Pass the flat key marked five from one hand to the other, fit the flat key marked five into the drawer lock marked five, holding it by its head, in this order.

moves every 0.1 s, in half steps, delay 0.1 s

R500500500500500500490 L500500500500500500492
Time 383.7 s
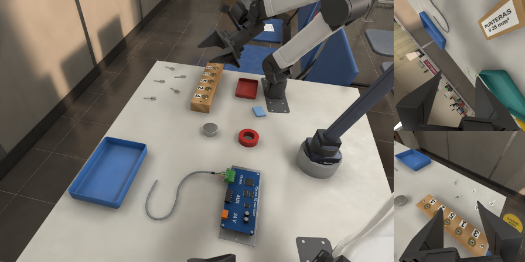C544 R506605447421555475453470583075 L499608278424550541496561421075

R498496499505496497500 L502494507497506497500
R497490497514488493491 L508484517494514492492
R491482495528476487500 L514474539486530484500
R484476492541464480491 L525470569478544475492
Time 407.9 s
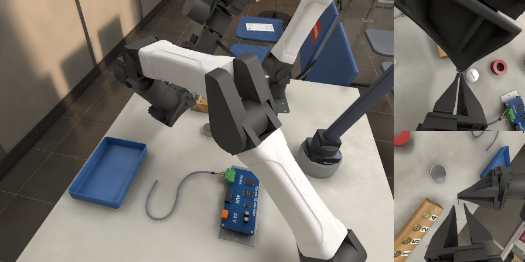C544 R500607398452582469447445436020 L500612398540580545576499435005

hold
hold
R501502498500502500496
R499506496
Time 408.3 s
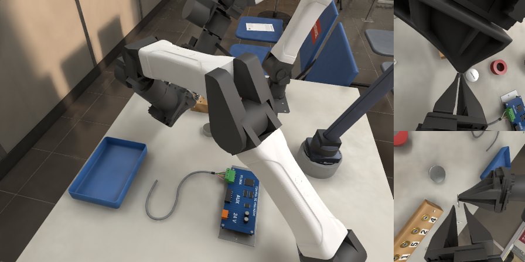C544 R500607398452582469447445436018 L500612398540580545576499435005

R500510494
R498510493
R497508495
R497504497
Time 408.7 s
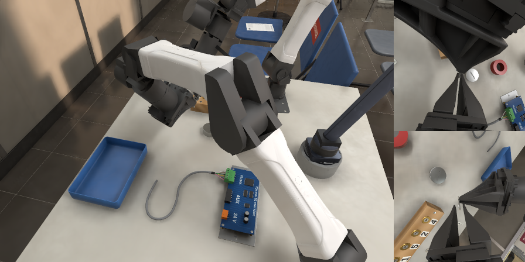C544 R500609397452582470446445436016 L500612398540580545576499435005

R498502499500502500497
R498502499500502500497
hold
R500502500500502500497
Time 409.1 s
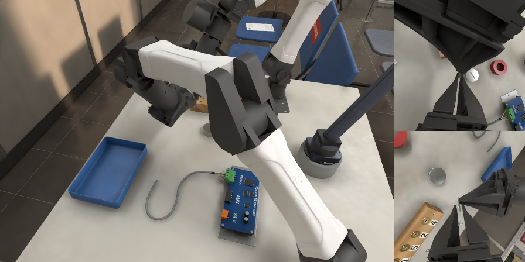C544 R500609397452582470446445436013 L500612398540580545576499435005

R500500500500502500497
R498500499500500500497
hold
R498500499499500502497
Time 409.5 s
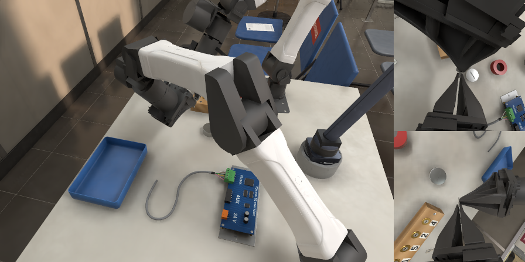C544 R500610397452582470446445436003 L500612398540580545576499435005

hold
hold
L500494500502500501510
hold
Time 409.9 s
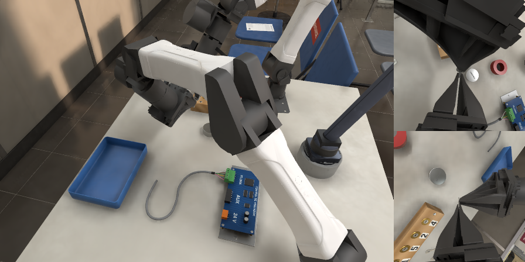C544 R500610397451582470446445436001 L500612398540580545576499435005

hold
hold
L499496502502500501509
hold
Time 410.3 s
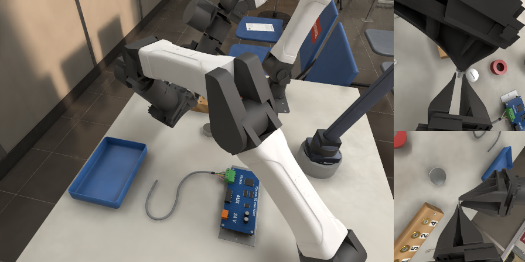C544 R500610397451582470446445436001 L500612398540580545576500435024

R499498502500502500500
R502494509501504498500 L499496498
R506488516501508496500 L496498493
R512480534503520488500 L493502480
